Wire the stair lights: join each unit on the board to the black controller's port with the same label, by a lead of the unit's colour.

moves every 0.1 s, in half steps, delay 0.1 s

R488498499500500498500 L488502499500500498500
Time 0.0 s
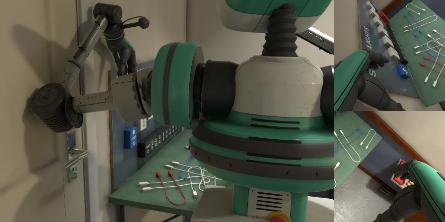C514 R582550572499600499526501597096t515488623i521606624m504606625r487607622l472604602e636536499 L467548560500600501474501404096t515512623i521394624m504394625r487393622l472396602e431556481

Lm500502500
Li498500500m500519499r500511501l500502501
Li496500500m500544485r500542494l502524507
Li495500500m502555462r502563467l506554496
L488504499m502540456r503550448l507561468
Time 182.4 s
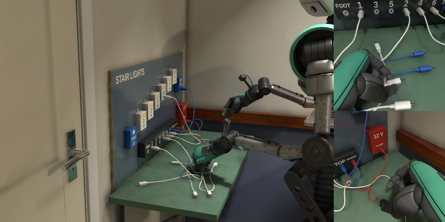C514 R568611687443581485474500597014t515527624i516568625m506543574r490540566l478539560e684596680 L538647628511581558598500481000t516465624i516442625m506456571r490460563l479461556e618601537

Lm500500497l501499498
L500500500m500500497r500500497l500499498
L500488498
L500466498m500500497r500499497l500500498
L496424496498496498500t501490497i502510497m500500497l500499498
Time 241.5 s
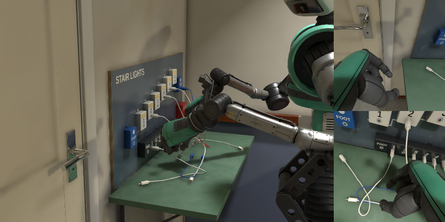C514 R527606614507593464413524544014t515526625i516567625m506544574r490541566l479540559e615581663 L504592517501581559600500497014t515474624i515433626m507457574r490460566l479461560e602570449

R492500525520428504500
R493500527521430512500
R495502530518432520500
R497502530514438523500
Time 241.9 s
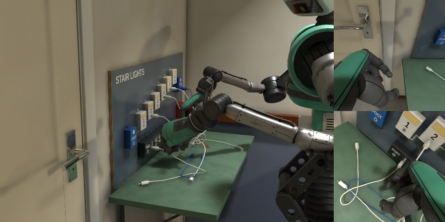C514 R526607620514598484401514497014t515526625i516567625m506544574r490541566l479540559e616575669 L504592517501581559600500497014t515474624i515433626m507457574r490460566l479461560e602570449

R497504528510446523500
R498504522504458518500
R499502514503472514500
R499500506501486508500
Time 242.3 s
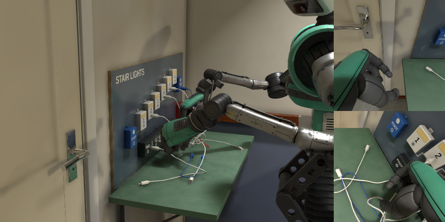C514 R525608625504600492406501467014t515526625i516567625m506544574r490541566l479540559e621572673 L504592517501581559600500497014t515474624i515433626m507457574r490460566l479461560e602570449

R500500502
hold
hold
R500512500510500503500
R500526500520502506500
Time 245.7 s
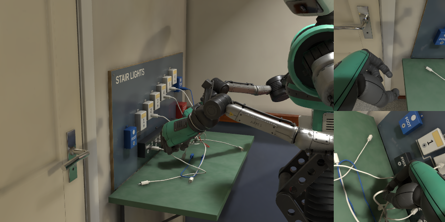C514 R526614622495599513407500464000t515544624i519552626m506544569r490541561l479540556e622576670 L504592517501581559600500497014t515474624i515433626m507457574r490460566l479461560e602570449

R517458473490494495500m500500497r500500497l501501498
R516460475490492495500m500500497l500500498
R514466481492492495500m500500497r499501497l500500498
R511476487494496495500m500500497l500500498
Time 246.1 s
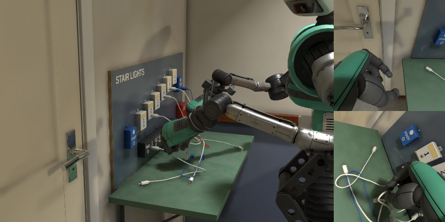C514 R530606616498600506409500459000t514544624i519552626m506544566r490541558l479541553e621574671 L504592517501581559600500497014t515474624i515433626m507457574r490460566l479461560e602570449

R507486491496498498500l500501498
Rm500501498r500501499
Rr500501499l500501499
Rr500501499
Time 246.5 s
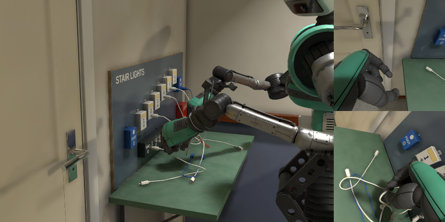C514 R531604615499600505409501458000t514544624i519552626m506545563r490542557l478542551e620574672 L504592517501581559600500497014t515474624i515433626m507457574r490460566l479461560e602570449

Rr500501499
hold
Rt502514495
hold
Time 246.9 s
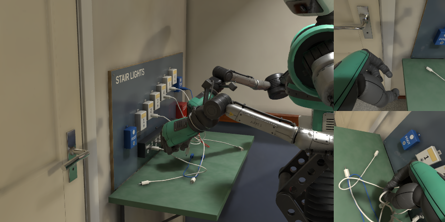C514 R531604615499600505409501458000t514544624i519552626m506545563r490543556l478542551e620574672 L504592517501581559600500497014t515474624i515433626m507457574r490460566l479461560e602570449

hold
hold
hold
hold
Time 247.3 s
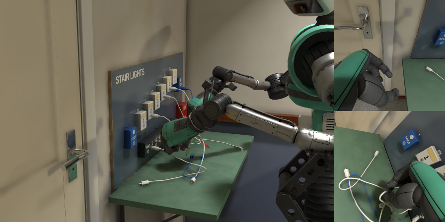C514 R531604615499600505409501458000t514544624i519552626m506545563r490543556l478542551e620574672 L504592517501581559600500497014t515474624i515433626m507457574r490460566l479461560e602570449

hold
hold
hold
hold
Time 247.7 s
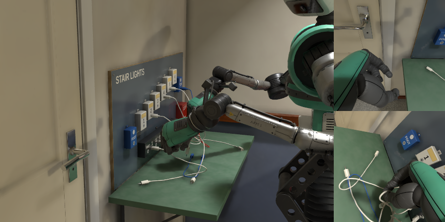C514 R531604615499600505409501458000t514544624i519552626m506545563r490543556l478542551e620574672 L504592517501581559600500497014t515474624i515433626m507457574r490460566l479461560e602570449

hold
hold
hold
R500490504500498500500
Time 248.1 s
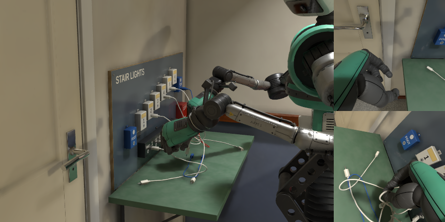C514 R531604615499600505409501458000t514544624i519552626m506545563r490543556l478542551e620574672 L504592517501581559600500497014t515474624i515433626m507457574r490460566l479461560e602570449

R499480508500496500500
R499472508500494500500
R499468508500494500500
R500466504500494500500
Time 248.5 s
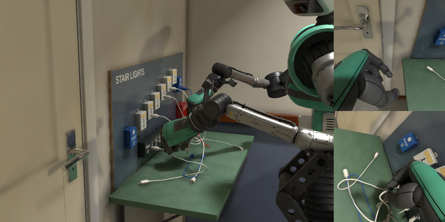C514 R530599617498600504411501455000t514544624i519552626m506545563r490543556l478542551e619572673 L504592517501581559600500497014t515474624i515433626m507457574r490460566l479461560e602570449

R502464502500494500500
R502466500500494500500
R504468498500494498500
R504472496500494498500
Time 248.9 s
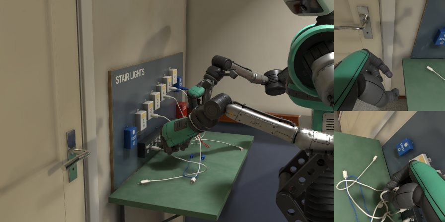C514 R531592617498600504413501451000t514544624i519552626m506545563r490543556l478542551e618569674 L504592517501581559600500497014t515474624i515433626m507457574r490460566l479461560e602570449

R504478496500496500500
hold
hold
R500498500
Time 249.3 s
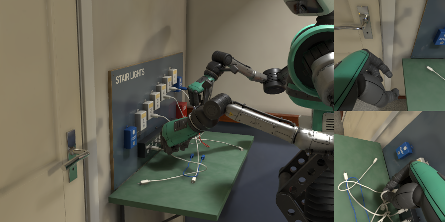C514 R531589616498600504414501449000t514544624i519552626m506545563r490543556l478542551e617569674 L504592517501581559600500497014t515474624i515433626m507457574r490460566l479461560e602570449

hold
R500498498500498500500
R500498496500488500500
R501496494500478500500
R499494492500468500500
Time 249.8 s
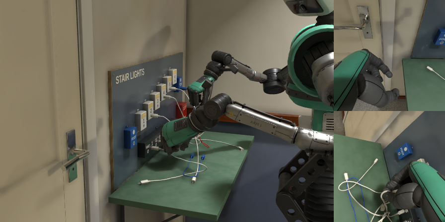C514 R531589616498600504417501444000t514544624i519552626m506545563r490543556l478542551e616568674 L504592517501581559600500497014t515474624i515433626m507457574r490460566l479461560e602570449

R499494492498462500500
R499494490498460500500
R499494488500462500500
R501496486500462500500
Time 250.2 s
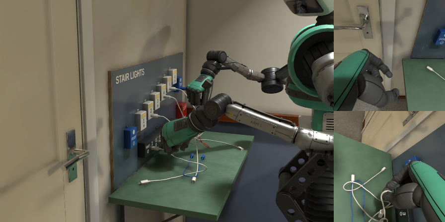C514 R531588614497600503435500424000t514544624i519552626m506545563r490543556l478542551e613567673 L504592517501581559600500497014t515474624i515433626m507457574r490460566l479461560e602570449

R501496488500460498500
R501498486500460498500
R499498486500460500500
R502500484500462500500
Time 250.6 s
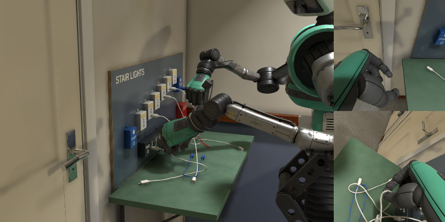C514 R531587611497600502460501408000t514544624i519552626m506545563r490543556l478542551e607567671 L504592517501581559600500497014t515474624i515433626m507457574r490460566l479461560e602570449

R502500484500462500500
R502500484500462500500
R502500484500464500500
R501502486500470500500
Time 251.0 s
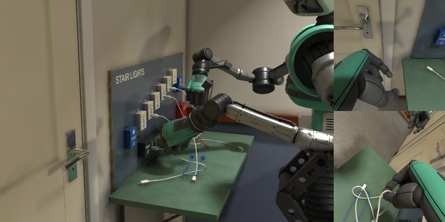C514 R531588608496600501487500401000t514544624i519552626m506545563r490543556l478542551e601567667 L504592517501581559600500497014t515474624i515433626m507457574r490460566l479461560e602570449

R501502488500476500500
R501500494500486500500
hold
hold
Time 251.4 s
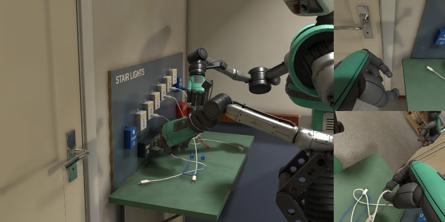C514 R531588606496600500502500400000t514544624i519552626m506545563r490543556l478542551e599567665 L504592517501581559600500497014t515474624i515433626m507457574r490460566l479461560e602570449

hold
hold
hold
hold
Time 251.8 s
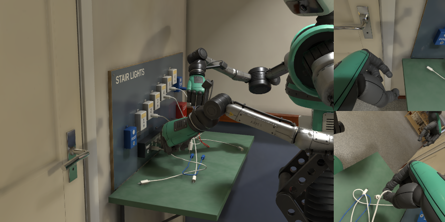C514 R531588606496600500502500400000t514544624i519552626m506545563r490543556l478542551e599567665 L504592517501581559600500497014t515474624i515433626m507457574r490460566l479461560e602570449

hold
hold
hold
hold
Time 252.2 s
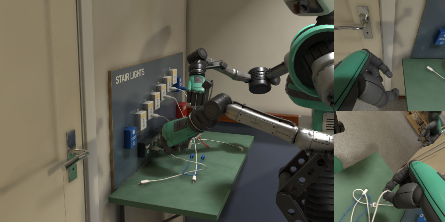C514 R531588606496600500502500400000t514544624i519552626m506545563r490543556l478542551e599567665 L504592517501581559600500497014t515474624i515433626m507457574r490460566l479461560e602570449

hold
hold
hold
hold
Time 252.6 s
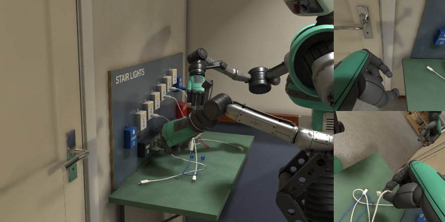C514 R531588606496600500502500400000t514544624i519552626m506545563r490543556l478542551e599567665 L504592517501581559600500497014t515474624i515433626m507457574r490460566l479461560e602570449

hold
hold
hold
hold
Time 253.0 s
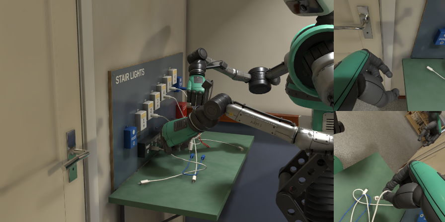C514 R531588606496600500502500400000t514544624i519552626m506545563r490543556l478542551e599567665 L504592517501581559600500497014t515474624i515433626m507457574r490460566l479461560e602570449

hold
hold
hold
hold
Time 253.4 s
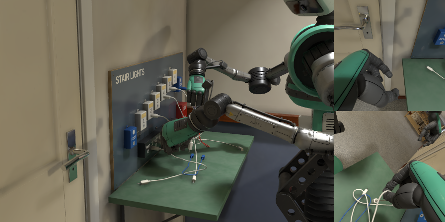C514 R531588606496600500502500400000t514544624i519552626m506545563r490543556l478542551e599567665 L504592517501581559600500497014t515474624i515433626m507457574r490460566l479461560e602570449

hold
hold
hold
hold
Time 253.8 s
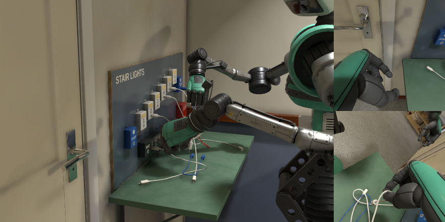C514 R531588606496600500502500400000t514544624i519552626m506545563r490543556l478542551e599567665 L504592517501581559600500497014t515474624i515433626m507457574r490460566l479461560e602570449

hold
hold
hold
R512504501502498500500
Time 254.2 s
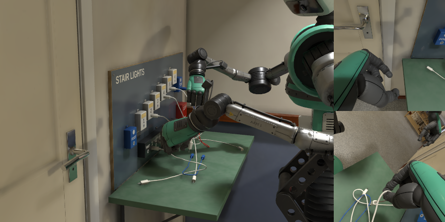C514 R531588606496600500502500400000t514544624i519552626m506545563r490543556l478542551e599567665 L504592517501581559600500497014t515474624i515433626m507457574r490460566l479461560e602570449

R526510504
R541518510502496502500
R553524513502496502500
R557530513502496502500
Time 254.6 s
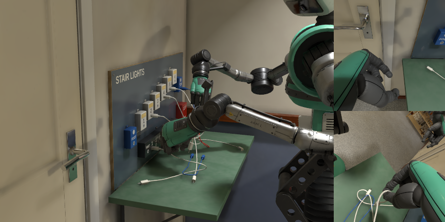C514 R537591607495600501504502400000t514544624i519552626m506545563r490543556l478542551e606568669 L504592517501581559600500497014t515474624i515433626m507457574r490460566l479461560e602570449

R555534513502494502500e553502529
R549538513504494504500
R545544512504494502500
R535550513504494502500
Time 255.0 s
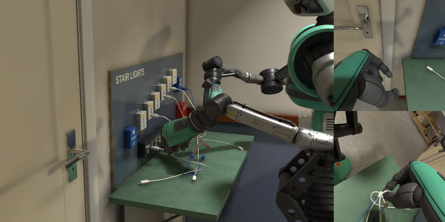C514 R548599610492600503507504400000t514544624i519552626m506545563r490543556l478542551e617569674 L504592517501581559600500497014t515474624i515433626m507457574r490460566l479461560e602570449

R527556515504494504500
R521558516504494504500
R516558518505494507500
R514558523505496507500
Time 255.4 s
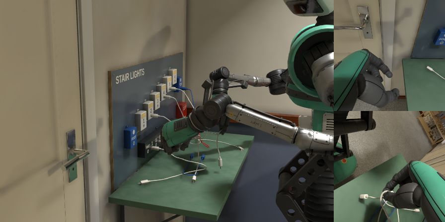C514 R554611613489599506512507401000t514544624i519552626m506545563r490543556l478542551e625570676 L504592517501581559600500497014t515474624i515433626m507457574r490460566l479461560e602570449

R514556525503496506500
R511556529501494506500
R511554529501494508500
R513552533503496508500
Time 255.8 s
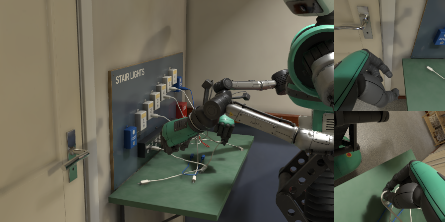C514 R556623619484598507515510402000t514544624i519552626m506545563r490543556l478542551e631570677 L504592517501581559600500497014t515474624i515433626m507457574r490460566l479461560e602570449

R513550537503496508500
R512550541503498508500
R512546541501498508500
R512542541501498508500
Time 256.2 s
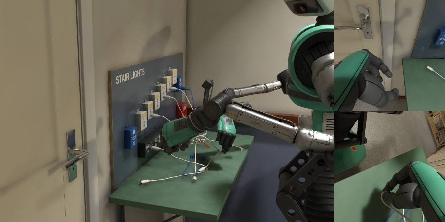C514 R559634627478597509516513402000t514544624i519552626m506545563r490543556l478542551e638568678 L504592517501581559600500497014t515474624i515433626m507457574r490460566l479461560e602570449

R510536539501498508500
R509530533501498506500
R506522525501500506500
R503512514
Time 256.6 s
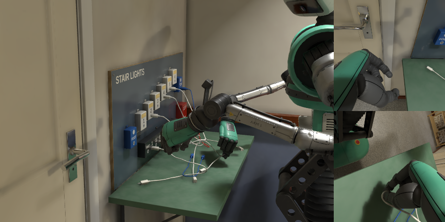C514 R561641634472596509517514403000t514544624i519552626m506545563r490543556l478542551e642566679 L504592517501581559600500497014t515474624i515433626m507457574r490460566l479461560e602570449

hold
hold
hold
hold
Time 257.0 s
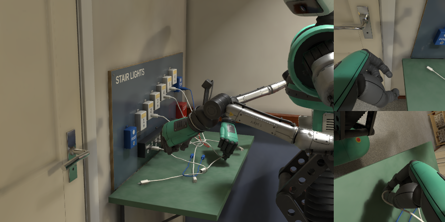C514 R561642635471595510516515402000t513544624i519552626m506545563r490543556l478542551e642566679 L504592517501581559600500497014t515474624i515433626m507457574r490460566l479461560e602570449

R508502505500502500500
R513504509500506500500
R517504512500510500500
R517504512500510500500
